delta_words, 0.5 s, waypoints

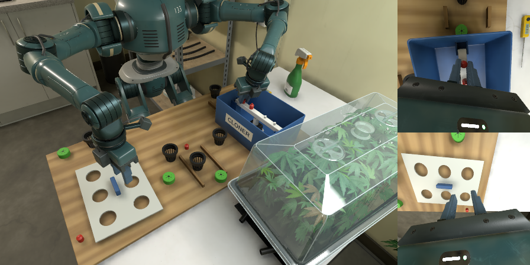R -192 517 392, 0 100 0, 75 0 -66, 34. L 181 559 784, -11 93 35, 95 -1 32, 15. Base. Camera 681, 1 68 73, 100 -1 0

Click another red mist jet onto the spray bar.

R right 0 L down 5 tipaway 0 open 15 B500500500
